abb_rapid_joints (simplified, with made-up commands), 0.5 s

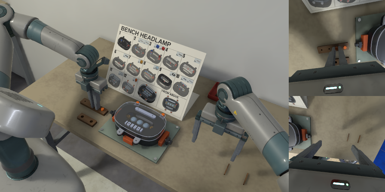R joints 107 52 -88 113 -74 100 -124, 528 -278 117, 0 0 -100, 11 -99 0, 128. L joints 123 49 -120 130 103 -74 80, 461 239 29, 1 0 -100, 11 -99 0, 13. Torso joints 560. Camera -15 -396 840, 57 44 -70, 63 -78 2
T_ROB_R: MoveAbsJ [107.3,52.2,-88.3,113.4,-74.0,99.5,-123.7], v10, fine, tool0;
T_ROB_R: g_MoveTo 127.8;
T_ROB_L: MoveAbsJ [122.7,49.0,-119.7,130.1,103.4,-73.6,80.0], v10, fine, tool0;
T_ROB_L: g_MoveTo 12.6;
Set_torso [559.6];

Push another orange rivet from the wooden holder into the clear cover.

T_ROB_R: MoveAbsJ [107.2,52.2,-88.3,113.5,-74.0,99.5,-123.7], v10, fine, tool0;
T_ROB_R: g_MoveTo 127.5;
T_ROB_L: MoveAbsJ [126.5,48.3,-118.0,129.0,108.5,-75.9,78.8], v40, fine, tool0;
T_ROB_L: g_MoveTo 0.4;
